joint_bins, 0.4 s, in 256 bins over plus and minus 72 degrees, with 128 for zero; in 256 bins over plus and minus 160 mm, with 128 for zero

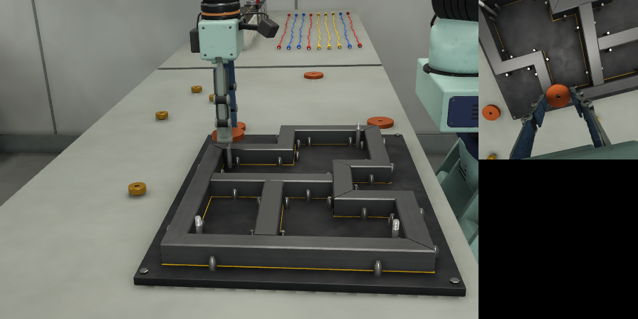R joints -46 32 -24 99 16 52 17, 474 240 942, 0 0 -100, 1 100 0, 54. Torso joints 349. Base. Camera 328 1170 1251, 13 -92 -37, -99 -12 -5

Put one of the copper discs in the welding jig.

128 129 128 128 128 128 128 82 128 128 128 128
